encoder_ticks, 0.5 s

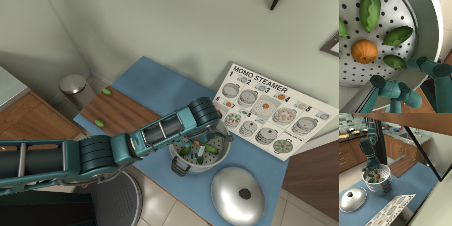R joints 6 41 69 8 -88 161, 584 -53 186, -29 -7 -96, -93 -24 29, 45, tips 0 30 107, 27 16 152, -27 15 152. Torso joints 776. Base. Camera 437 -174 739, 23 44 -87, 90 -44 1
2117,2510,2830,2139,1049,3878,45,0,30,107,27,16,152,-27,15,152,776,0,0,2048

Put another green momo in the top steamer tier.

2092,2482,2975,2152,945,3857,45,0,30,106,27,15,152,-27,16,152,776,0,0,2048
